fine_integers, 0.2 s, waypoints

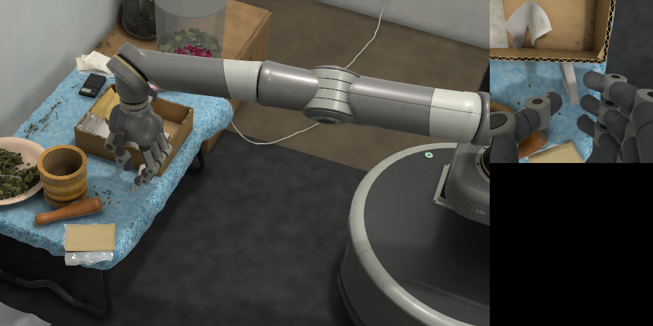R 235 -752 69, 0 1 -100, 0 100 1, 21, tips 0 -23 175, 30 22 178, 0 21 178, -30 19 177. Camera 1364 -131 1372, -67 -22 -71, -38 92 7
23487,-75211,6949,50,-31391,-125,2112,0,-2329,17529,3034,2194,17776,0,2112,17798,-3034,1891,17735

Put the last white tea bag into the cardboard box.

23498,-75152,3652,48,-31390,-82,3989,0,-3189,17521,3034,2939,17764,0,3054,17807,-3034,2925,17807
